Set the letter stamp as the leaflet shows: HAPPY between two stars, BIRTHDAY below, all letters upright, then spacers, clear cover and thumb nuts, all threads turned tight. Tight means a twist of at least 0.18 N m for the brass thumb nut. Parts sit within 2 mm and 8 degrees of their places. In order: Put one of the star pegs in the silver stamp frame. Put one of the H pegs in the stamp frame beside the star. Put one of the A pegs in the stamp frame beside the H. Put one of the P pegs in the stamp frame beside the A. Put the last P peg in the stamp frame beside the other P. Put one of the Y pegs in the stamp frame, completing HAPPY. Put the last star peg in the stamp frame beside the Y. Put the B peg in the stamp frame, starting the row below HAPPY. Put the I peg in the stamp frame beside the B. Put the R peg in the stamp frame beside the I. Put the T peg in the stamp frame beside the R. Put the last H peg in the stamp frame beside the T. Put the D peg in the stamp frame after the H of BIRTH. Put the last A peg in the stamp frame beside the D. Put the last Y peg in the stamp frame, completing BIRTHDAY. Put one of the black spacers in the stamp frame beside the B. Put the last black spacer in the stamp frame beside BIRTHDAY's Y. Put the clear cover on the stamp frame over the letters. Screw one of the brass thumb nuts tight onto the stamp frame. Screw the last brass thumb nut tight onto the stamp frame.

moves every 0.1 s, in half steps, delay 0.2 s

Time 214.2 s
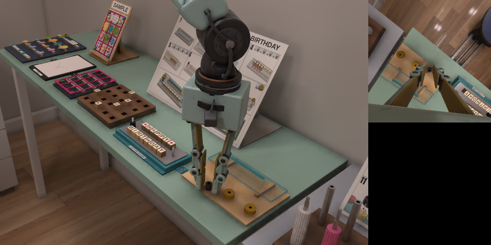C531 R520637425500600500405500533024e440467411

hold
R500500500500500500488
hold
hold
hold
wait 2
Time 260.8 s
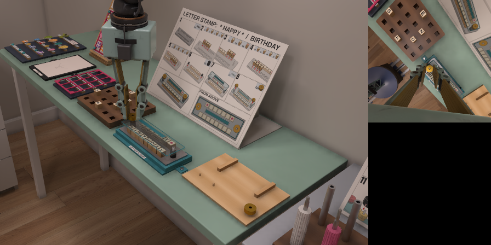C531 R470629486500600500598500481023e411448451

R500500500500578500500
R500500500500578500500
R500500500500578500500
R500500500500580500500
R500500500500578500500
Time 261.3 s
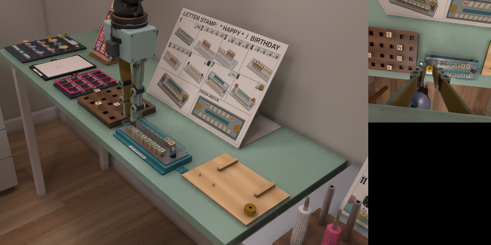C531 R470629486500600500557500418023e411448451

R500500498500578500500
R500500498500578500500
R500500500500578500500
R498500500500578500500
R500500500500580500500
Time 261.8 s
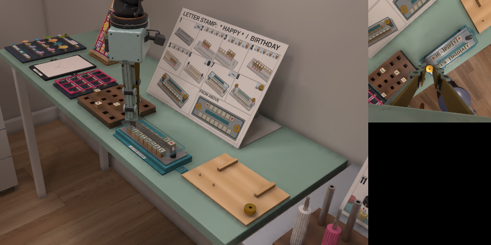C531 R470629486500600500484500401023e411448451

R500500500500580500500
R500500500500578500500
R498500500500578500500
R498500500502578500500
R498500500502578500500
